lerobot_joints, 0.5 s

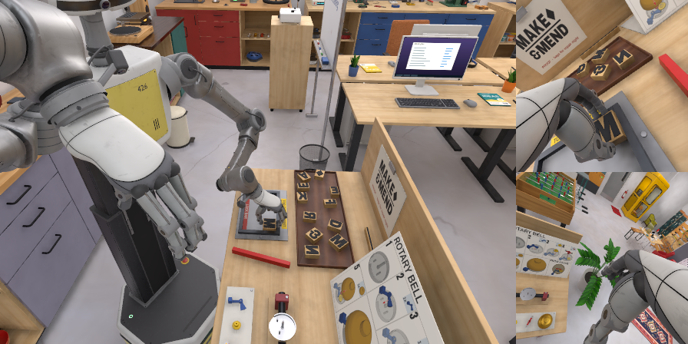R joints 80 75 -32 94 -100 99 -146, 596 -315 1484, 0 0 -100, 100 0 0, 104, tips 9 -10 133, 25 112 135, 7 113 135, -11 113 131. L joints 19 44 -69 119 -3 -93 106, 466 218 894, -1 0 -100, -86 -50 1, 47, tips 13 -16 134, 25 -79 135, 7 -79 135, -11 -46 60. Torso joints 913. Base. Camera 852 -476 1776, -42 66 -62, 84 54 0
{"right_j1.pos": 79.7, "right_j2.pos": 75.2, "right_j3.pos": -32.2, "right_j4.pos": 93.8, "right_j5.pos": -100.2, "right_j6.pos": 99.1, "right_j7.pos": -146.4, "right_grip.pos": 100, "right_thumb_x.pos": 8.8, "right_thumb_y.pos": -10.0, "right_thumb_z.pos": 133.1, "right_index_x.pos": 24.9, "right_index_y.pos": 112.2, "right_index_z.pos": 134.9, "right_middle_x.pos": 6.5, "right_middle_y.pos": 112.7, "right_middle_z.pos": 135.3, "right_ring_x.pos": -11.4, "right_ring_y.pos": 113.1, "right_ring_z.pos": 131.4, "left_j1.pos": 19.5, "left_j2.pos": 44.0, "left_j3.pos": -69.3, "left_j4.pos": 119.2, "left_j5.pos": -2.7, "left_j6.pos": -92.9, "left_j7.pos": 105.9, "left_grip.pos": 45, "left_thumb_x.pos": 13.0, "left_thumb_y.pos": -16.4, "left_thumb_z.pos": 134.0, "left_index_x.pos": 25.4, "left_index_y.pos": -79.0, "left_index_z.pos": 135.3, "left_middle_x.pos": 7.1, "left_middle_y.pos": -79.4, "left_middle_z.pos": 135.2, "left_ring_x.pos": -11.2, "left_ring_y.pos": -46.3, "left_ring_z.pos": 60.2, "t1.pos": 913.0, "forward.pos": 0.0, "left.pos": 0.0, "turn_left.pos": 0.0}

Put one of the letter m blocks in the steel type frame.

{"right_j1.pos": 79.7, "right_j2.pos": 75.3, "right_j3.pos": -32.2, "right_j4.pos": 93.9, "right_j5.pos": -100.2, "right_j6.pos": 99.2, "right_j7.pos": -146.4, "right_grip.pos": 100, "right_thumb_x.pos": 8.8, "right_thumb_y.pos": -9.9, "right_thumb_z.pos": 133.1, "right_index_x.pos": 24.9, "right_index_y.pos": 112.2, "right_index_z.pos": 134.9, "right_middle_x.pos": 6.5, "right_middle_y.pos": 112.7, "right_middle_z.pos": 135.4, "right_ring_x.pos": -11.4, "right_ring_y.pos": 113.0, "right_ring_z.pos": 131.4, "left_j1.pos": 19.5, "left_j2.pos": 44.1, "left_j3.pos": -68.8, "left_j4.pos": 121.1, "left_j5.pos": -2.2, "left_j6.pos": -94.6, "left_j7.pos": 105.4, "left_grip.pos": 52, "left_thumb_x.pos": 12.8, "left_thumb_y.pos": -12.3, "left_thumb_z.pos": 134.2, "left_index_x.pos": 25.6, "left_index_y.pos": -84.5, "left_index_z.pos": 135.4, "left_middle_x.pos": 7.2, "left_middle_y.pos": -84.9, "left_middle_z.pos": 135.4, "left_ring_x.pos": -11.1, "left_ring_y.pos": -45.4, "left_ring_z.pos": 60.8, "t1.pos": 913.0, "forward.pos": 0.1, "left.pos": 0.0, "turn_left.pos": 0.0}
